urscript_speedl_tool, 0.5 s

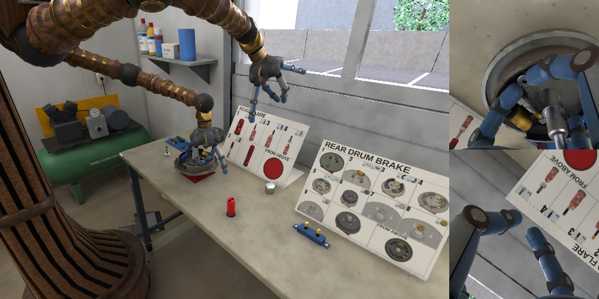R 215 252 900, 52 84 13, -47 16 87, 14, tips 0 -17 179, 146 0 157, 0 17 179, -146 0 158. L -88 562 937, -2 100 1, -62 0 -79, 13, tips 0 17 164, 116 0 177, 0 -16 163, -116 0 177. Base. Camera 653, 0 47 88, 100 0 0

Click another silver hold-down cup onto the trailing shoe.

speedl(in_tool([0.000, 0.000, -0.001, 0.00, 0.00, 0.00]), a=5) # right
rq_move(236) # right
set_thumb([0.000, 0.000, 0.000]) # right
set_index([0.000, 0.000, 0.000]) # right
set_middle([0.000, 0.000, 0.000]) # right
set_ring([0.000, 0.000, 0.000]) # right
speedl(in_tool([-0.001, 0.001, -0.021, 0.00, 0.00, 0.00]), a=5) # left
rq_move(226) # left
set_thumb([0.000, 0.005, 0.000]) # left
set_index([0.051, 0.000, -0.029]) # left
set_middle([0.000, -0.005, 0.000]) # left
set_ring([-0.044, 0.000, -0.026]) # left
set_base([0.000, 0.000, 0.000])
